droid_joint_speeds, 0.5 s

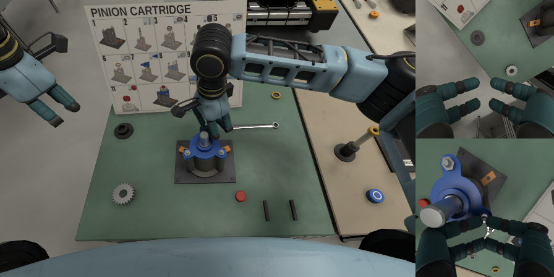R joints 80 22 -84 104 81 -94 52, 409 -17 104, 0 0 -100, 87 49 0, 3, tips 19 -10 109, 19 9 109, -19 5 107, -19 -5 107. L joints 90 76 -73 126 -80 104 -76, 372 286 216, 0 0 -100, -60 -80 0, 14, tips 19 15 109, 19 -15 109, -19 -14 109, -19 14 109. Torso joints 662. Base. Camera 120 -1 545, 49 -1 -87, -3 -100 0

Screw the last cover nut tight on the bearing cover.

[0.04, -0.07, -0.03, -0.10, 0.01, 0.03, -1.31, 0.89, 0.000, -0.028, 0.014, 0.000, 0.039, 0.024, 0.000, 0.032, 0.017, 0.000, -0.032, 0.017, 0.00, -0.01, 0.00, 0.00, 0.00, 0.00, 0.00, 0.88, 0.000, 0.000, 0.000, 0.000, 0.000, 0.000, 0.000, 0.000, 0.000, 0.000, 0.000, 0.000, 0.000, 0.000, 0.000, 0.000]
